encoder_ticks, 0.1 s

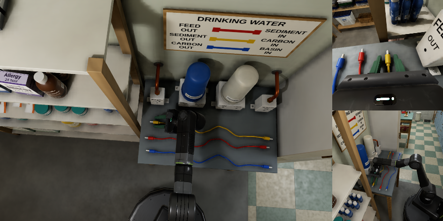R joints -24 36 56 52 87 -91, 531 358 18, -30 73 -61, 92 38 0, 34. Torso joints 175. Base. Camera 339 200 1295, 20 11 -97, 48 -87 0
1776,2460,2686,2642,3042,1014,34,175,0,0,2048

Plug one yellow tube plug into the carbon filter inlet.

1775,2462,2680,2636,3048,1015,0,175,0,0,2048
